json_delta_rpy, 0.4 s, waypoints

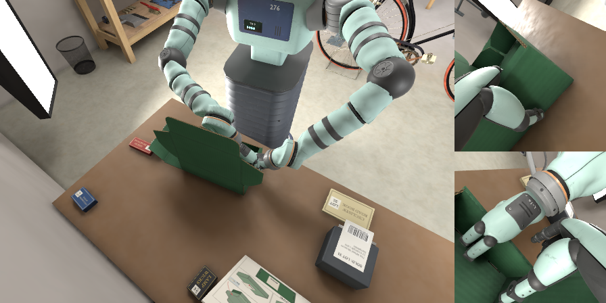R 523 118 92, 18 -1 -98, 3 100 0, 55, tips 13 -7 104, 13 85 105, 5 36 63. L 471 131 16, 8 -6 -99, 4 100 -5, 3, tips 13 -32 103, 18 -47 103, 4 -48 103. Base. Camera 878 252 761, -49 -27 -83, -42 90 -5

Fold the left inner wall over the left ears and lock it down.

{"right": {"position": {"x": 2.7, "y": 3.3, "z": -47.2}, "rotation": {"roll": 0.3, "pitch": 0.2, "yaw": 0.0}, "thumb": {"thumb_x": 0.6, "thumb_y": -0.4, "thumb_z": 0.0}, "index": {"index_x": 0.0, "index_y": 0.0, "index_z": 0.2}, "middle": {"middle_x": 0.0, "middle_y": 0.0, "middle_z": 0.3}}, "left": {"position": {"x": 0.3, "y": 0.3, "z": -12.7}, "rotation": {"roll": 0.0, "pitch": 0.2, "yaw": -0.2}, "grip": 0.00, "thumb": {"thumb_x": 2.5, "thumb_y": -26.1, "thumb_z": -13.0}, "index": {"index_x": -1.5, "index_y": 14.0, "index_z": -6.2}, "middle": {"middle_x": 0.1, "middle_y": 4.9, "middle_z": -1.8}}}
